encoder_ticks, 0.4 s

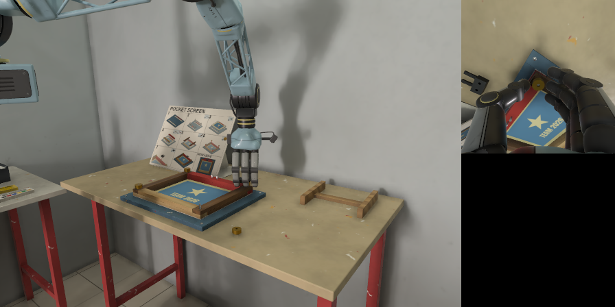R joints 34 76 47 92 106 -50 -6, 751 -37 70, -2 -3 -100, -62 -79 4, 30, tips 0 -28 176, 30 26 178, 0 26 178, -30 26 178. Torso joints 778. Camera 168 -948 433, 48 84 -25, 86 -50 -2
2440,2918,2584,3096,3255,1479,1984,30,0,-28,176,30,26,178,0,26,178,-30,26,178,778

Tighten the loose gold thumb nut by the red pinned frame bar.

2459,2935,2614,3108,3203,1458,1540,31,0,-28,176,30,26,178,0,26,177,-30,26,178,778
